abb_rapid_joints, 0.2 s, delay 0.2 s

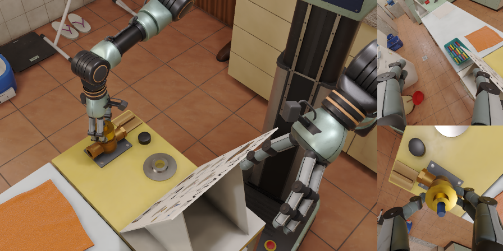R joints 4 24 84 24 -88 -27, 434 -390 95, 0 1 -100, 91 41 0, 50, tips 0 -34 145, 12 34 147, -12 34 146. L joints 26 -7 123 10 -103 49, 590 153 485, 70 -28 -66, -60 -72 -34, 126, tips 0 75 145, 12 -74 147, -12 -74 147. Torso joints 931. Base. Camera 938 245 1036, -53 -36 -77, -57 82 1
T_ROB_R: MoveAbsJ [3.6,23.7,83.7,24.2,-87.8,-26.7], vmax, fine, tool0;
T_ROB_R: g_MoveTo 50.4;
T_ROB_R: Set_thumb [0.0,-33.6,145.3];
T_ROB_R: Set_index [11.5,33.6,146.5];
T_ROB_R: Set_middle [-11.5,34.1,146.3];
T_ROB_L: MoveAbsJ [25.6,-6.6,123.3,10.0,-102.5,48.6], vmax, fine, tool0;
T_ROB_L: g_MoveTo 126.1;
T_ROB_L: Set_thumb [0.0,75.1,145.4];
T_ROB_L: Set_index [11.5,-74.1,146.5];
T_ROB_L: Set_middle [-11.5,-74.1,146.5];
Set_torso [931.1];
Set_base [0.0,0.0,0.0];

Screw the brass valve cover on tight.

T_ROB_R: MoveAbsJ [3.4,23.3,84.1,23.4,-88.0,25.2], vmax, fine, tool0;
T_ROB_R: g_MoveTo 35.4;
T_ROB_R: Set_thumb [0.0,-15.9,141.3];
T_ROB_R: Set_index [11.5,20.6,143.6];
T_ROB_R: Set_middle [-11.5,19.9,144.3];
Set_base [-0.2,0.0,0.0];
